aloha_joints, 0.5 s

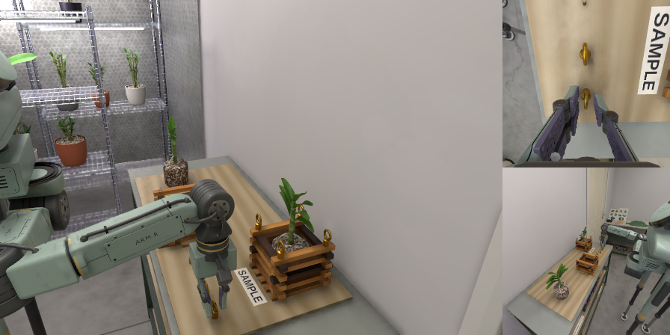R joints 98 101 -77 101 103 -100 -84, 564 -358 874, 0 0 -100, 100 -2 0, 22. Torso joints 557. Base. Camera 396 -921 1454, 37 84 -41, 92 -39 2
[1.716, 1.756, -1.349, 1.763, 1.795, -1.749, -1.460, 0.18, 0.557, 0.000, 0.000, 0.000]

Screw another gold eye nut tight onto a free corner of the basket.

[1.717, 1.754, -1.355, 1.767, 1.793, -1.744, -1.460, 0.00, 0.557, 0.000, 0.000, 0.000]
